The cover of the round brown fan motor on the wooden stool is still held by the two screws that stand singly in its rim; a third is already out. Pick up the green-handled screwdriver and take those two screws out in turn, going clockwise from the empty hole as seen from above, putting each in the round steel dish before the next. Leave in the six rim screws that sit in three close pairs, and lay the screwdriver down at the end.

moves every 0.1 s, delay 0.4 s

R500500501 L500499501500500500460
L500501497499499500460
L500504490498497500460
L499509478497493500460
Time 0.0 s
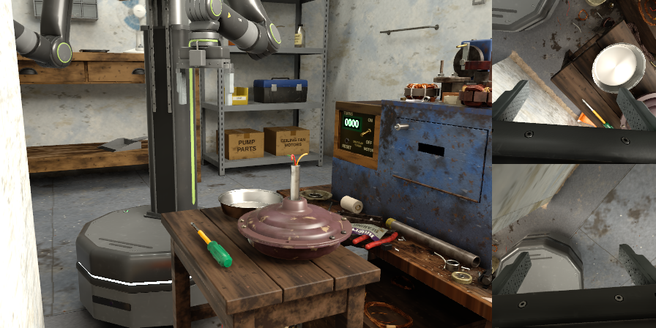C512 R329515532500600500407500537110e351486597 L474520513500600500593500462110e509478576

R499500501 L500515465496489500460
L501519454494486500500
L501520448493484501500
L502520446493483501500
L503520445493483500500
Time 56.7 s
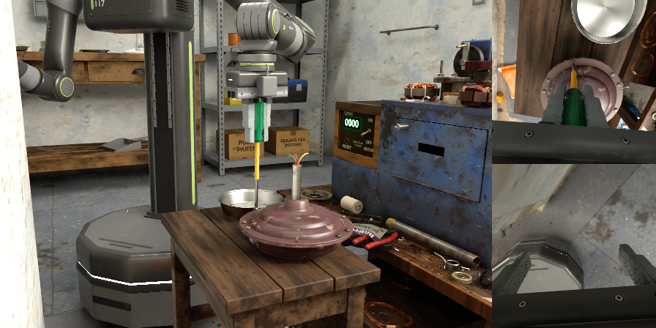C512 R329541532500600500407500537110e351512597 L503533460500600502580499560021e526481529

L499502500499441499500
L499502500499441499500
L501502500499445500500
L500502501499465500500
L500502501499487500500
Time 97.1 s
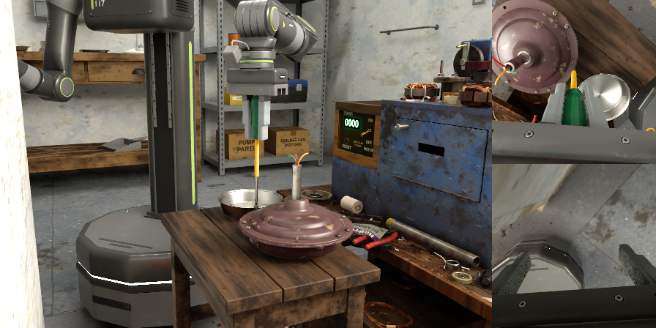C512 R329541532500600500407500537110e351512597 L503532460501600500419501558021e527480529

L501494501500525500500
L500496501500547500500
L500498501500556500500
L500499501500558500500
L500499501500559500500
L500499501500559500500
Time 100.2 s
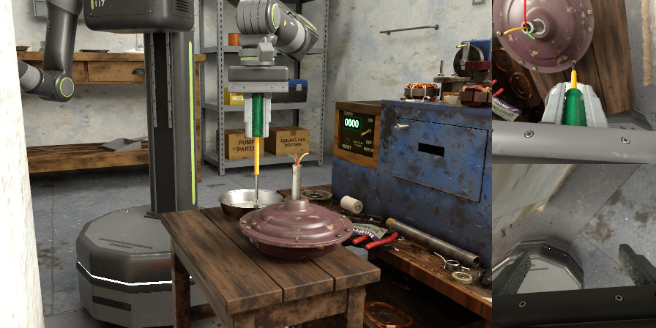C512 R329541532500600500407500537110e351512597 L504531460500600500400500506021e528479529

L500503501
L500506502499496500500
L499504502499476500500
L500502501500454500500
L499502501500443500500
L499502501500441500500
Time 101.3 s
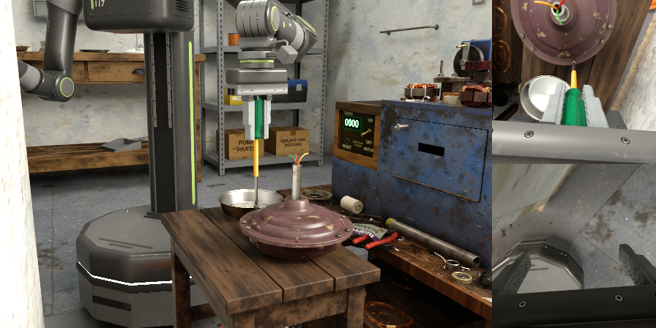C512 R329541532500600500407500537110e351512597 L504532460501600500420501440021e527480529

L498502500499441500500
L500502500499441501500
L500502501498440501500
L499502501498440500500
L499502500499441500500
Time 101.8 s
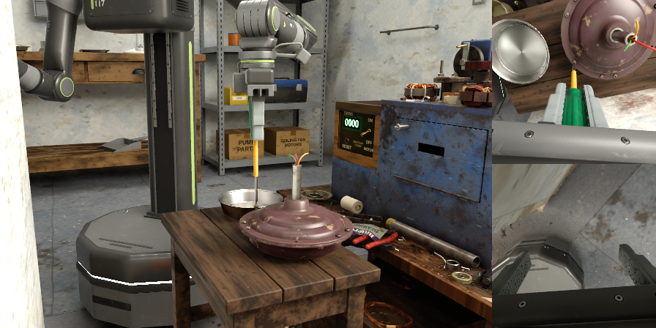C512 R329541532500600500407500537110e351512597 L504532460501600500519500402021e527480529

L499502499499441500500
L500502501498440500500
L500502500498440500500
L500502500498441500500
L499502501498441499500
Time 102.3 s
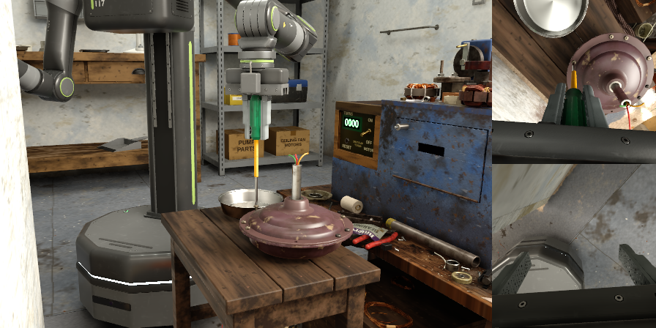C512 R329541532500600500407500537110e351512597 L504532460500600501597500475021e527480529

L500502501498440499500
L501502500499441500500
L501502500499441500500
L500502500499440499500
L500502501499440499500
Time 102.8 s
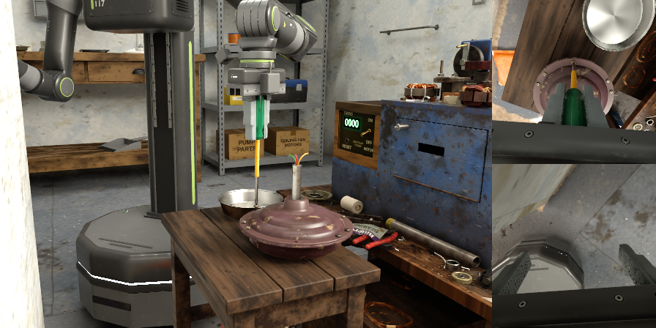C512 R329541532500600500407500537110e351512597 L503532460500600501565499576021e527480529

L500502501499441499500
L500502501499445499500
L500502501499465499500
hold
hold
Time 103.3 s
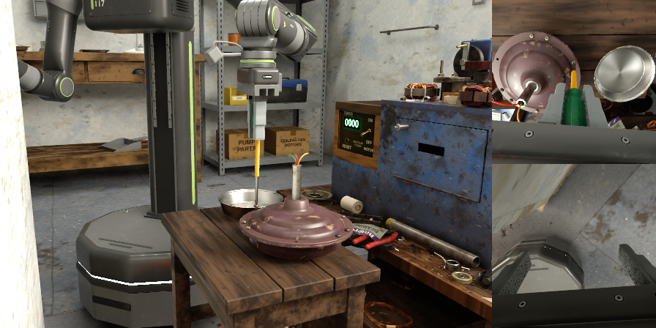C512 R329541532500600500407500537110e351512597 L503532460500600501460499592021e527480529

hold
L500499501
L501497502499503500500
L501496501500524500500
L499497501500547499500
L499498500500557499500
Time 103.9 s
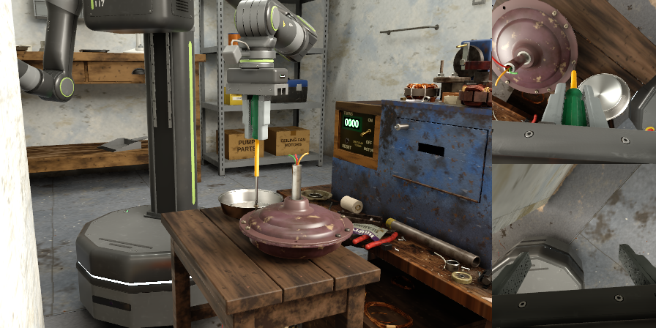C512 R329541532500600500407500537110e351512597 L503532460500600500419500559021e527480529

L500498501500558500500
L500499501500558500500
L500499501500558500500
L500499501500559500500
L500499501500559500500
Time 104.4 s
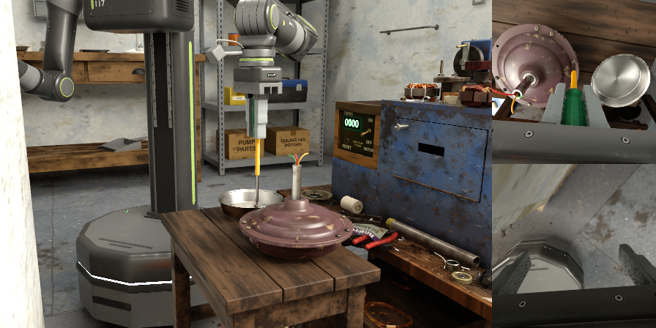C512 R329541532500600500407500537110e351512597 L503531460501600500466500594021e528480529

L500499502500558500500
L500499501500558500500
L499499501500559499500
L499499501500559499500
L500499501500558500500
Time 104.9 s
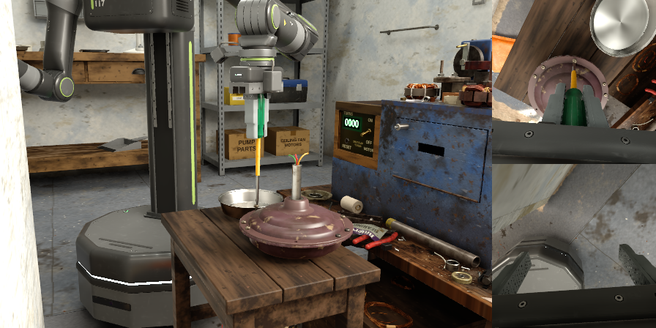C512 R329541532500600500407500537110e351512597 L504531460500600500569500572021e528480529

L500499502500558500500
L500499501500558500500
L499499501500559499500
L499499501500559499500
L500499501500559500500
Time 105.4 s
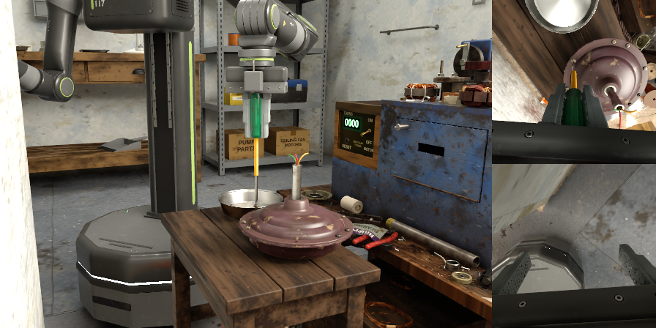C512 R329541532500600500407500537110e351512597 L504531460500600500595500470021e528480529

L500499501500558500500
L500499501500558500500
L500499501500559500500
L500499501500559500500
L499498501500558499500
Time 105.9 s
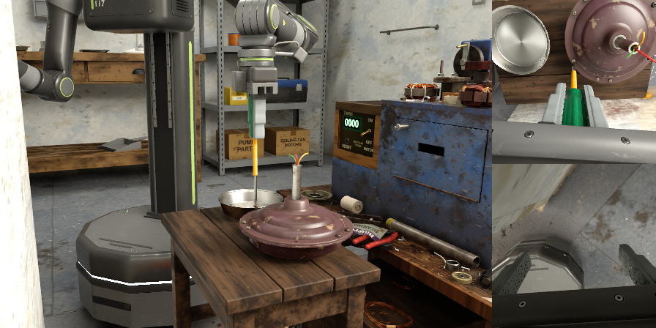C512 R329541532500600500407500537110e351512597 L504531460501600500525500403021e528480529

L499498501500558499500
L499499501500559500500
L499499502500555500500
L500499501500534500500
hold
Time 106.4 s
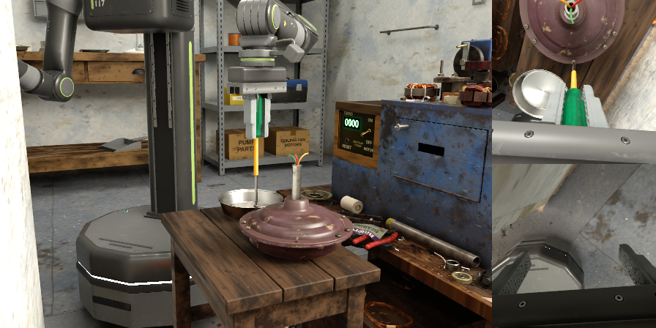C512 R329541532500600500407500537110e351512597 L504531460501600500417501444021e528480529

hold
L499498501500500500500
L500499501
L500501501
L500503501500496500500
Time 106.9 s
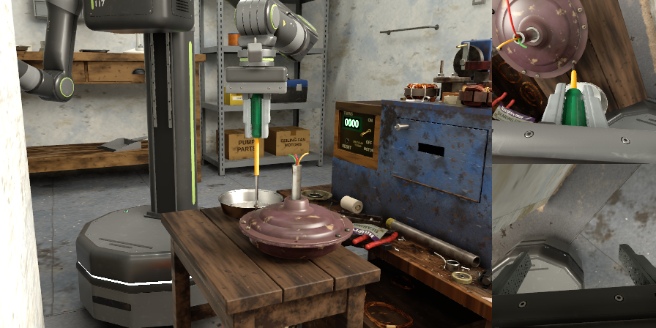C512 R329541532500600500407500537110e351512597 L504531460501600500401501515021e528480529

L499502503499476500500
L500501502499453500500
L500501500500443500500
L499501500500441500500
L499501502499441500500
L499501501499441500500
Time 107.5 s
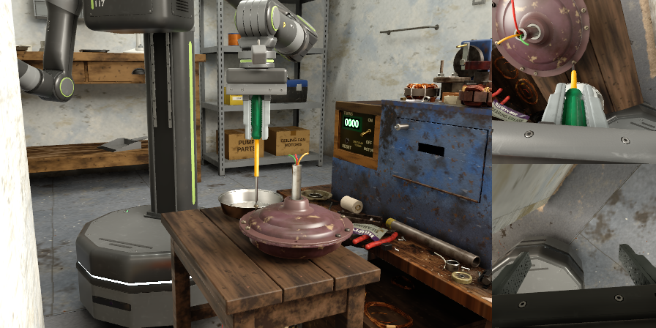C512 R329541532500600500407500537110e351512597 L504532460501600500400501500021e528480529

L500501501499440501500
L500501501499441501500
L499501501499441500500
L499501501499441500500
L499501500499441500500
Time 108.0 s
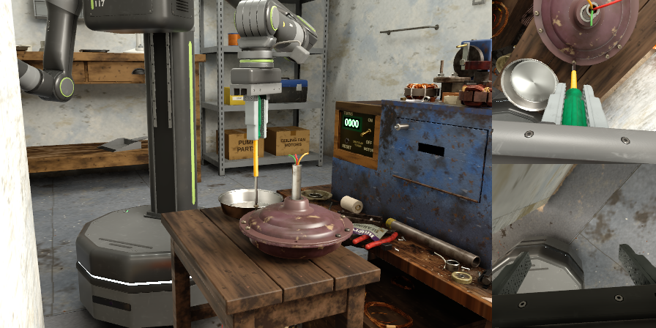C512 R329541532500600500407500537110e351512597 L504532460501600500445501416021e527480529

L499501500499441500500
L499501501498441500500
L499501500498440500500
L499501500498440500500
L500501500498441500500
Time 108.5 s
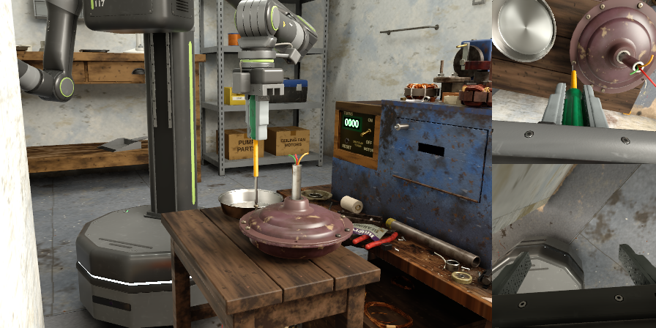C512 R329541532500600500407500537110e351512597 L504532460501600501560500420021e527480529

L500501500498441500500
L500501500498441500500
L501502500498441500500
L500502500498440499500
L500502501498440499500
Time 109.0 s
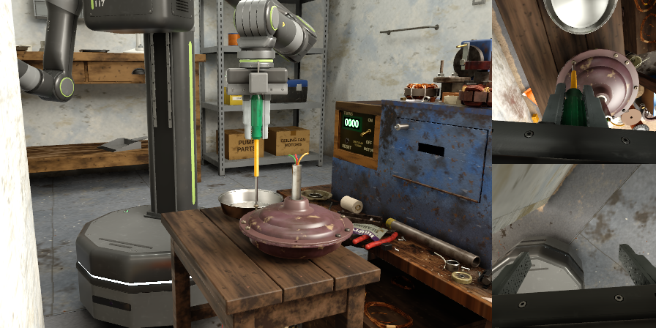C512 R329541532500600500407500537110e351512597 L503531460501600501598499519021e527480529

L500502501498441499500
L501502500499441500500
L501502501499441500500
L500502501499441499500
L500502501499444499500
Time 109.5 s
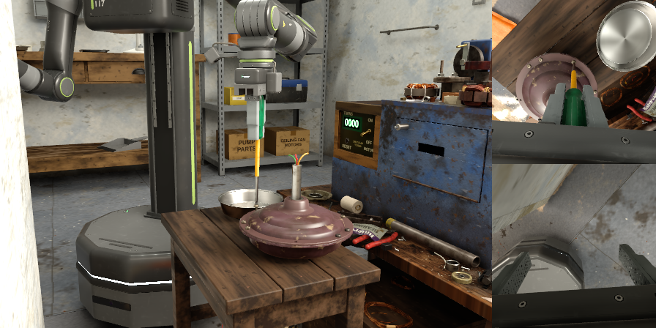C512 R329541532500600500407500537110e351512597 L503531460500600501525499597021e527480529

L501502502499465500500
L501502502499488500500
hold
L500502501500499499500
hold
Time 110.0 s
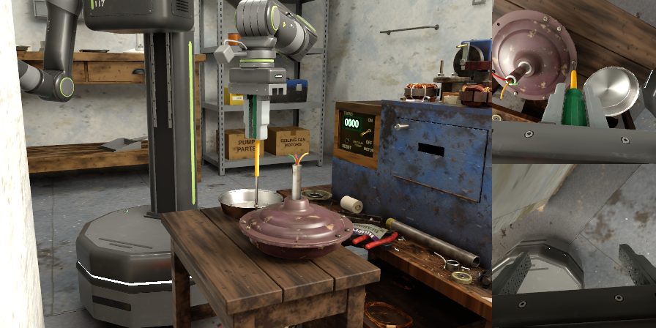C512 R329541532500600500407500537110e351512597 L503531460500600500426500567021e527480529

hold
L500494501
L503488503501502499500
L513490512506514494500
L523499524511527487500
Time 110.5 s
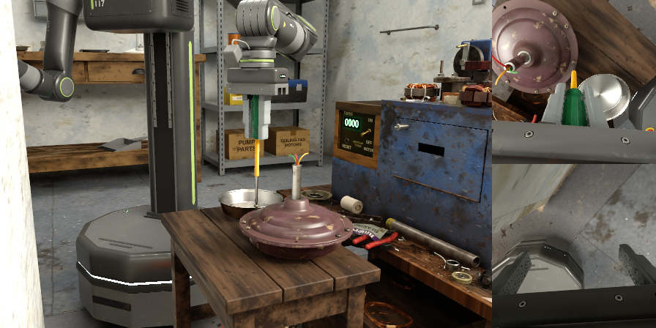C512 R329541532500600500407500537110e351512597 L503531460500600500419500558021e528480529

L531510530515536483500
L534518532517541481500
L533523529518542480500
L529524526519543480500
L522522522522542480500
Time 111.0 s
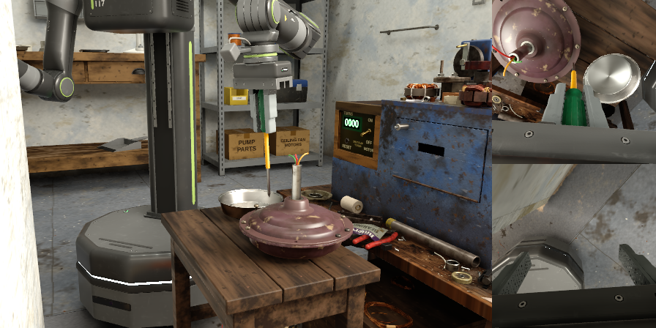C512 R329541532500600500407500537110e351512597 L509529465511599507433502574021e529479530

L513519518525540479500
L503514516527537478500
L495510517529535477500
L487506515531532476500
L481503513533530475500
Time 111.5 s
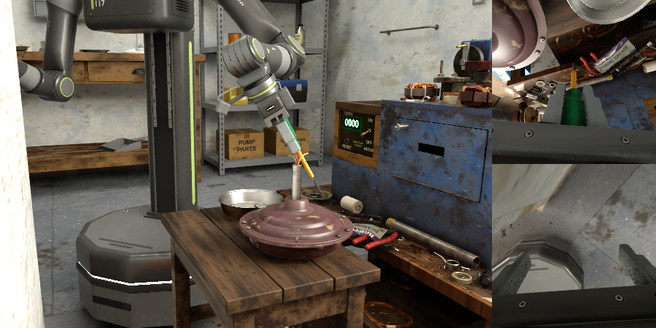C512 R329541532500600500407500537110e351512597 L525541479554583514504480598021e520492540

L475501512534529474500
L471500511535528474500
L468499510535527474500
L466501508534526473500
L464504506533525472500
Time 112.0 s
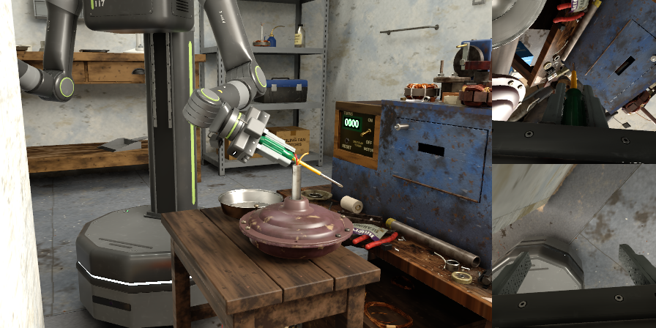C512 R329541532500600500407500537110e351512597 L522546487589545505535424554021e496508553

L463506505534525472500
L463509504534525472500
L463514503533525471500
L463518501532525471500
L464522500532525470500
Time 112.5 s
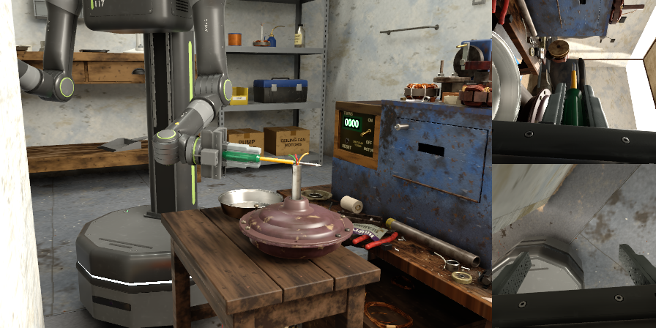C512 R329541532500600500407500537110e351512597 L504547491596503472498402482021e474513569

L465525498532525469500
L467529497530524470500
L474533496524520475500
L484533495518515482500
L493527494510508491500
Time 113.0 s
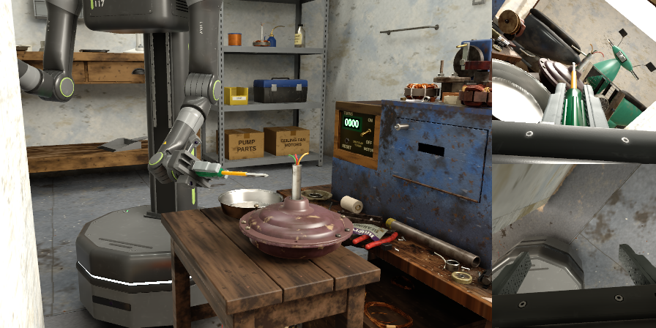C512 R329541532500600500407500537110e352512597 L484556492568489428434448446021e467512581

L498521496
L501514498500500500500
L502507499500500500500
L501502500
hold
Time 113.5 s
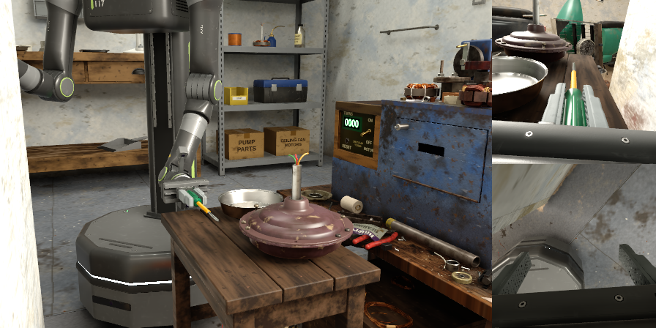C512 R329541532500600500407500537110e351512597 L472572490540501408408499460021e467513578

hold
L500499501500500500500
hold
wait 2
L500499500500500500524
hold
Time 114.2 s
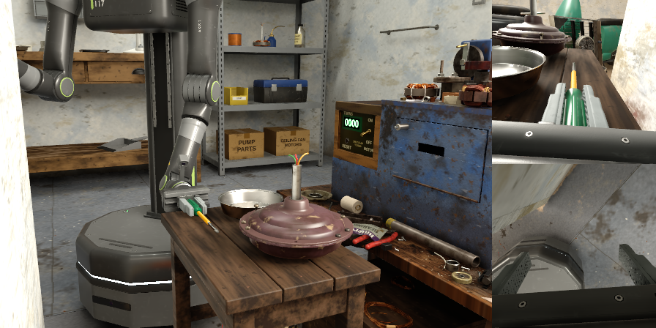C512 R329541532500600500407500537110e352512597 L472577488539501408408500461021e466513572

hold
hold
hold
hold
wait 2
L499494503
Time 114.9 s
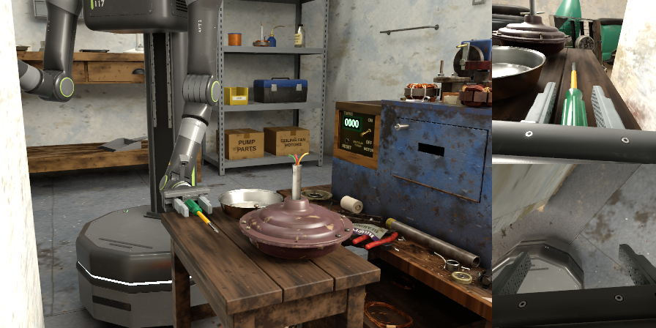C512 R329541532500600500407500537110e351512597 L472577488539501408408500461045e466513572

L499485506
L501472509499498503500
L508461509497494507500
L528464507493484517500
L548474504488474527500
L557480501486470532500
L559482501486469535500
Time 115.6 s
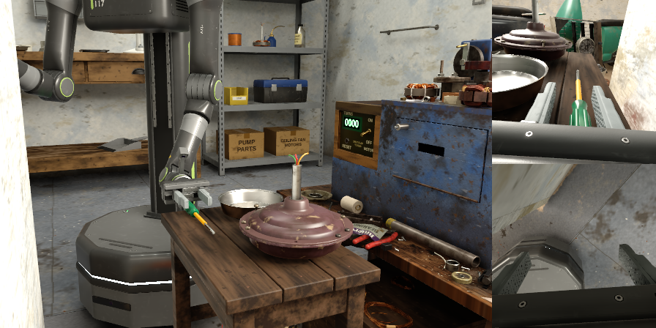C512 R329541532500600500407500537110e351512597 L472571490540502408408499460045e468512582

L560486499485469535500
L559492496485470535500
L557502491485470535500
L554511488486469535500
L549519486486467535500
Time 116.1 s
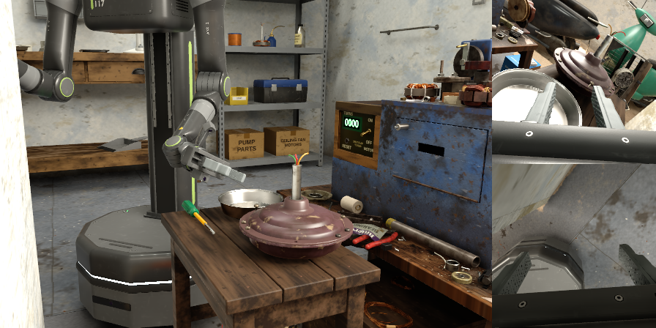C512 R329541532500600500407500537110e351512597 L496556492573514433447450432045e475511589

L540523484486466534500
L526520484486465532500
L511515485486464532500
L490504486486463531500
L473492487486462530500
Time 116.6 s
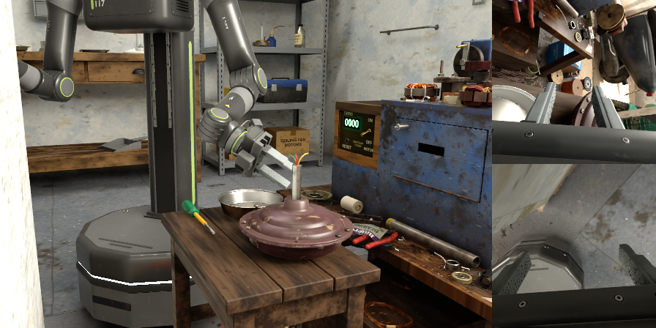C512 R329541532500600500407500537110e351512597 L527560487579554470531423445045e503507571

L459485483489462529500
L451483476492462529500
L451487470494464527500
L457492469496467524500
L470496475497475517500
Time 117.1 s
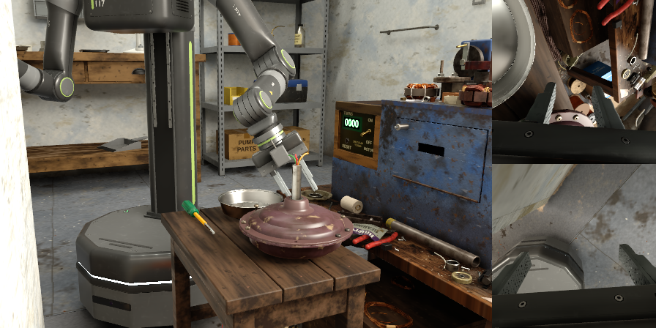C512 R329541532500600500407500537110e351512597 L528565478547588495588453509045e518497551

L482498485498485511500
L491499494499493506500
L497499499
hold
hold
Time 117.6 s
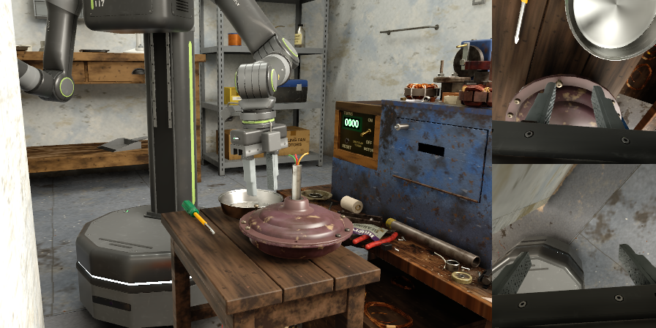C512 R329541532500600500407500537110e351512597 L506559463505600501575496566045e517492534

L499501500500500499476
L499504500500498499500
L499507500499497500500
L499509500499497500500
L499509501
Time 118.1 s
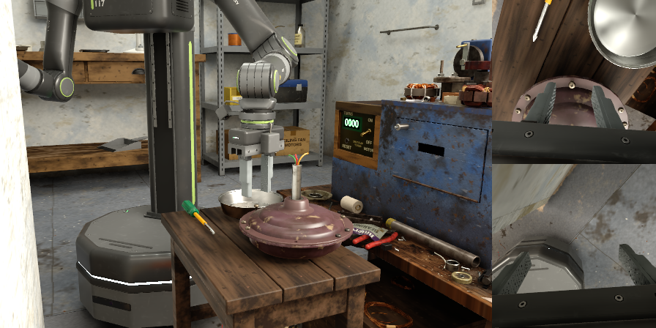C512 R329541532500600500407500537110e351512597 L504559461500600500571500571045e516492533

L499508500
L500506501
L500504501
hold
hold
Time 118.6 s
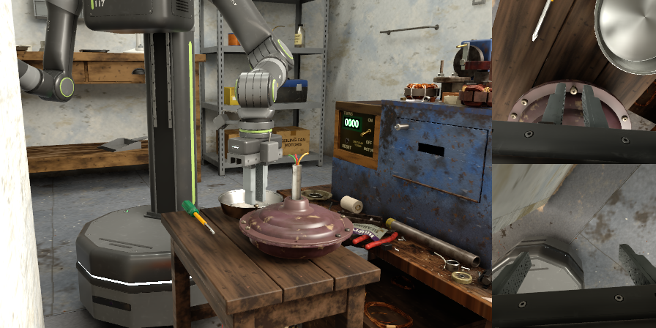C512 R329541532500600500407500537110e351512597 L503564461500600500568500573021e514493532

hold
hold
L500499501500500500497
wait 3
L499499501500500500497
hold
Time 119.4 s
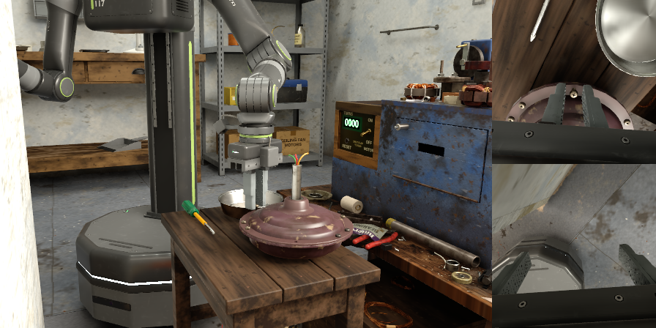C512 R329541532500600500407500537110e351512597 L503566461500600500568500573021e513494532

L499499501500500500497
hold
L500499501500500500497
hold
hold
